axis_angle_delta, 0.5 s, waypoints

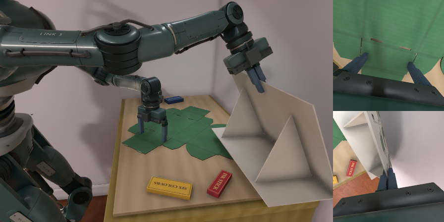R 728 -282 1070, 46 -27 -85, 86 -11 50, 2. L 471 0 807, 1 1 -100, 62 -78 0, 110. Base. Camera 321 -760 1237, 24 89 -39, 96 -27 0

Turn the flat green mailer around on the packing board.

right position: 0.1 -0.1 -0.1; rotation: 0.50 -0.87 0.02 0.1; gripper: 0.0
left position: -1.9 -4.6 -1.1; rotation: -0.01 0.01 1.00 19.1; gripper: 11.0
base: 0.0 0.0 0.0
